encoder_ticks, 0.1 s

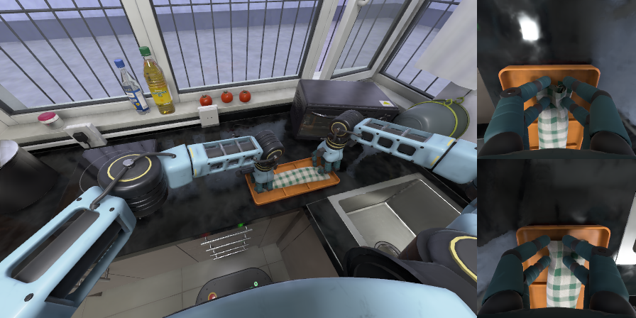R joints 73 81 -87 101 -100 78 20, 429 -448 29, 1 -8 -100, -100 -3 -1, 17, tips 19 -17 131, 19 16 131, -19 17 131, -19 -18 131. L joints 81 -19 -100 60 -99 78 83, 417 -175 25, 8 -2 -100, 100 3 8, 17, tips 19 17 131, 19 -16 131, -19 -18 131, -19 17 131. Torso joints 675. Base. Head -14 50. Camera 128 -22 551, 62 -15 -77, -24 -97 0
2875,2972,1056,3196,905,2931,2274,17,19,-17,131,19,16,131,-19,17,131,-19,-18,131,2973,1835,913,2734,927,2933,2991,17,19,17,131,19,-16,131,-19,-18,131,-19,17,131,675,0,0,2048,1888,2617

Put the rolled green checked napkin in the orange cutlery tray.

2878,2971,1058,3194,907,2935,2273,17,19,-17,131,19,17,131,-19,18,131,-19,-17,131,2977,1837,917,2736,929,2936,2989,17,19,17,131,19,-17,131,-19,-17,131,-19,17,131,675,0,0,2048,1887,2617
